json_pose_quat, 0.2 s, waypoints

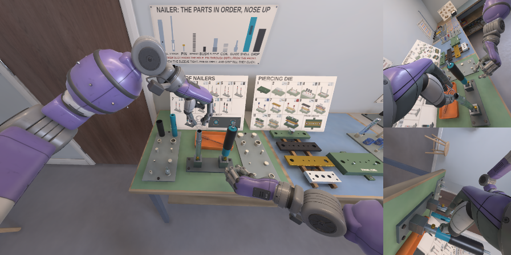R 434 -89 885, 86 37 -34, -40 92 0, 12, tips 15 28 124, 15 66 125, 6 43 74, -10 40 66. L 492 44 1038, 2 -4 -100, -40 92 -5, 15, tips 15 -30 124, 24 -60 125, 7 -60 126, -10 -43 56. Base. Head 10 42. Camera 177 14 1295, 73 13 -67, 17 -99 0
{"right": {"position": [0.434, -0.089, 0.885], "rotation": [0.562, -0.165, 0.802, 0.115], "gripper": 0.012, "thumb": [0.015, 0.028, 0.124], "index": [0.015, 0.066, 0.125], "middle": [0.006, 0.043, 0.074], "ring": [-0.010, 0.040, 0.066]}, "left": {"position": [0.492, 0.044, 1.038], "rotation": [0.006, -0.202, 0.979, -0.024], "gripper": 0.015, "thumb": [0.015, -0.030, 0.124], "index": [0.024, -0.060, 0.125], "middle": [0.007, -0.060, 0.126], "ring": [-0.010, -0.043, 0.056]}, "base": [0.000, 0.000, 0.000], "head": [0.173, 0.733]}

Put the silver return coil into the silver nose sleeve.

{"right": {"position": [0.434, -0.089, 0.886], "rotation": [0.563, -0.163, 0.802, 0.114], "gripper": 0.011, "middle": [0.007, 0.043, 0.074], "ring": [-0.010, 0.040, 0.065]}, "left": {"position": [0.491, 0.042, 1.028], "rotation": [0.007, -0.202, 0.979, -0.026], "gripper": 0.000, "thumb": [0.015, -0.041, 0.121], "index": [0.023, -0.055, 0.124], "middle": [0.006, -0.055, 0.123]}, "base": [-0.001, 0.000, 0.000]}
